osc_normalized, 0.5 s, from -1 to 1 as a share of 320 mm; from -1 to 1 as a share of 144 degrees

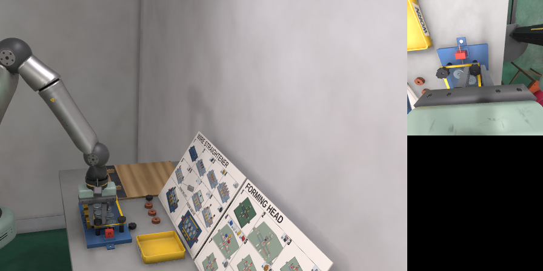R 162 -365 59, 0 0 -100, -59 81 0, 25. Base. Camera -945 -992 807, 91 25 -33, 29 -96 7

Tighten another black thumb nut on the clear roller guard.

[-0.001, 0.001, 0.000, 0.002, 0.002, -0.407, 0.63, 0.000, 0.000, 0.000]
